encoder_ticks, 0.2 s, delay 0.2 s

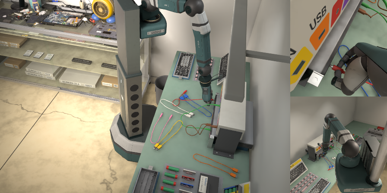R joints 67 69 95 1 70, 296 -473 52, 52 21 -83, -53 -68 -51, 0, tips 17 36 105, 19 56 108, 6 45 63. Torso joints 858. Base. Camera -495 -1496 1255, 24 68 -69, 95 -32 0
2815,2833,3128,2059,2840,0,17,36,105,19,56,108,6,45,63,858,0,0,2048

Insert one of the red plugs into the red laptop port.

2810,2834,3115,2068,2843,0,21,54,94,23,38,96,6,45,63,858,0,0,2048
